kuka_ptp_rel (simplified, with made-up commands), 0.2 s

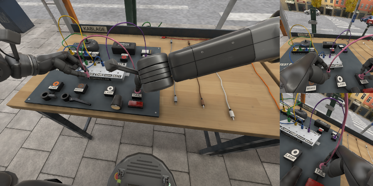R joints 122 14 -105 120 64 -72 119, 424 63 66, 1 23 -97, 100 0 1, 2, tips 15 34 125, 16 59 127, 6 43 74, -10 40 66, -21 40 60. L joints 51 99 -37 132 93 -37 64, 423 268 130, 12 -66 -74, -98 -18 0, 1, tips 13 -36 124, 16 -58 127, 6 -44 66, -10 -42 59, -22 -41 53. Torso joints 189. Base. Camera 147 12 421, 57 9 -82, 13 -99 -2

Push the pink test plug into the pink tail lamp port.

R: PTP_REL {A1 -0.12, A2 0.07, A3 -0.12, A4 0.05, A5 -0.20, A6 0.05, A7 0.04}
R: GRIP(0.5)
R: SET_thumb({thumb_x 1.0, thumb_y 9.8, thumb_z -3.7})
R: SET_index({index_x 1.4, index_y -10.6, index_z -5.2})
R: SET_middle({middle_x 0.0, middle_y 0.0, middle_z -1.1})
L: GRIP(0.2)
